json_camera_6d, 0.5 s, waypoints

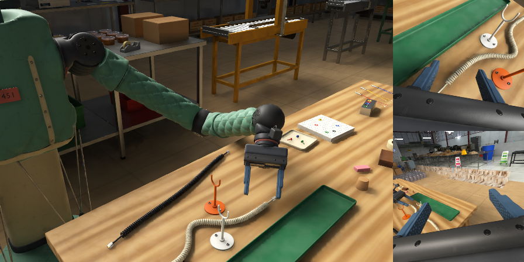R -341 94 409, 99 13 -9, -13 35 -93, 110. L 170 157 852, -16 91 -37, -98 -9 19, 70. Camera 584, 0 -89 -46
{"right": {"position": [-0.341, 0.094, 0.409], "rotation": [0.089, -0.930, -0.358, -0.133, 0.345, -0.929], "gripper": 0.110}, "left": {"position": [0.170, 0.157, 0.852], "rotation": [-0.137, -0.393, -0.909, -0.978, -0.094, 0.188], "gripper": 0.070}}

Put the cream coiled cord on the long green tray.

{"right": {"position": [-0.341, 0.094, 0.409], "rotation": [0.088, -0.930, -0.357, -0.133, 0.344, -0.929], "gripper": 0.110}, "left": {"position": [0.168, 0.175, 0.852], "rotation": [-0.136, -0.392, -0.910, -0.978, -0.093, 0.187], "gripper": 0.070}}
